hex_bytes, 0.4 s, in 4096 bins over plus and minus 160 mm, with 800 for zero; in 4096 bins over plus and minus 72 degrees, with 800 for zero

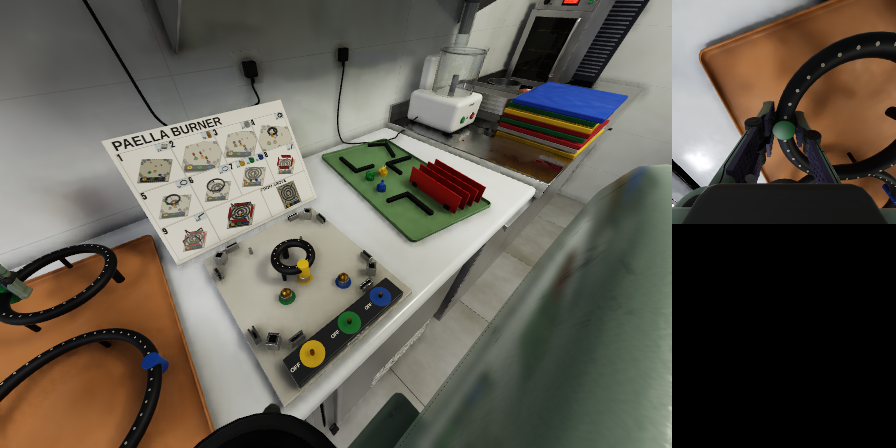R -604 404 249, -2 100 0, 94 2 35, 23. Base. Head -40 43. Camera 488, 0 68 73, 100 0 0

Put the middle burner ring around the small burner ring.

6B9BF567A8038036D0FFE800800800800800
